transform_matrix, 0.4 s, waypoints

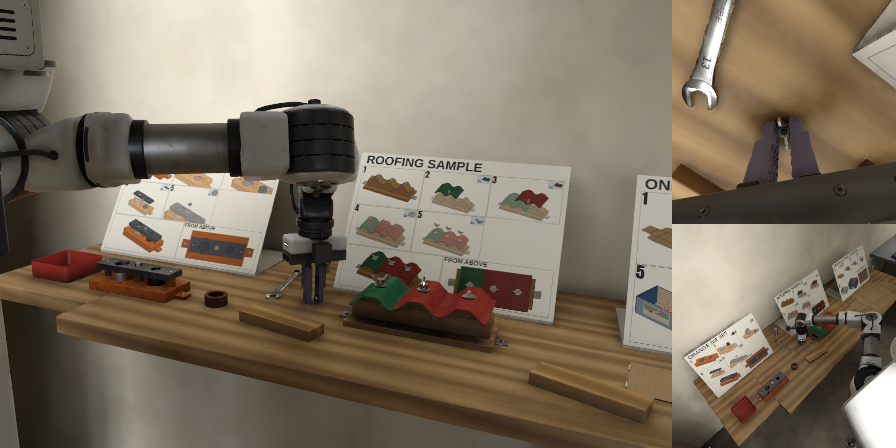R 745 -103 12, -1 0 -100, 82 -57 -1, 12. Base. Camera -138 -675 396, 84 50 -22, 52 -86 3
matrix: 0.566 0.824 -0.005 0.745 0.824 -0.566 0.003 -0.103 0.000 -0.006 -1.000 0.012; gripper: 0.012
base: 0.000 0.000 0.000

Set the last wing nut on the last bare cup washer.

matrix: 0.566 0.824 -0.006 0.746 0.824 -0.566 0.003 -0.113 0.000 -0.007 -1.000 0.102; gripper: 0.000
